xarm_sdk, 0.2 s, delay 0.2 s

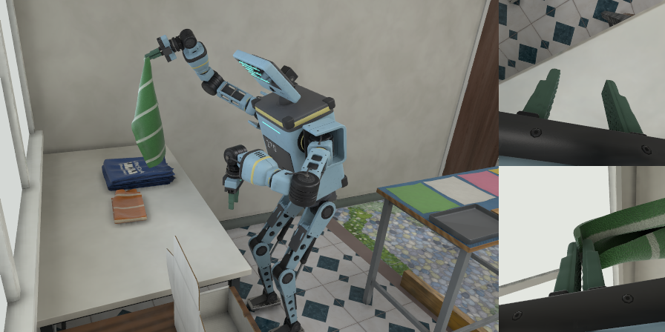R 588 -449 1447, 89 -19 -42, -45 -11 -89, 4. L 411 218 980, 0 -1 -100, 64 77 0, 50. Base. Camera 986 1505 1769, -41 -82 -40, -91 42 6
right.set_servo_cartesian([588.0, -448.9, 1446.6, -115.6, -10.3, -97.2])
right.set_gripper_position(33)
left.set_servo_cartesian([410.9, 217.8, 979.9, -179.8, 0.4, 140.4])
left.set_gripper_position(388)
base.move(0.0, 0.0, 0.0)

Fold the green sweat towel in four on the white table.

right.set_servo_cartesian([588.7, -450.0, 1446.1, -115.5, -10.4, -97.1])
right.set_gripper_position(0)
left.set_servo_cartesian([411.3, 217.0, 979.9, -179.9, 0.3, 140.4])
base.move(-0.5, 0.4, 0.0)
